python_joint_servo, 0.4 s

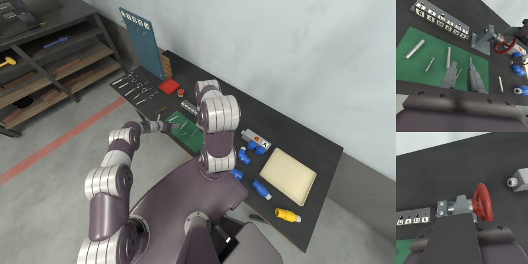R joints 31 25 78 76 48 -51 0, 312 -495 918, 15 -77 -62, -98 -18 -2, 0. L joints -31 76 20 50 84 47 70, 462 -239 899, -9 -79 -61, -93 -16 34, 28. Torso joints 827. Camera -8 -43 1685, 37 -31 -88, -64 -77 0
right.servo_j([0.550, 0.437, 1.354, 1.333, 0.836, -0.895, 0.008])
right.gripper.move(0.000)
left.servo_j([-0.538, 1.323, 0.350, 0.866, 1.473, 0.816, 1.227])
left.gripper.move(0.028)
torso.move(0.827)

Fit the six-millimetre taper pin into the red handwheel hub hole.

right.servo_j([0.548, 0.483, 1.353, 1.298, 0.834, -0.892, 0.012])
left.servo_j([-0.539, 1.332, 0.341, 0.859, 1.464, 0.815, 1.240])
torso.move(0.826)
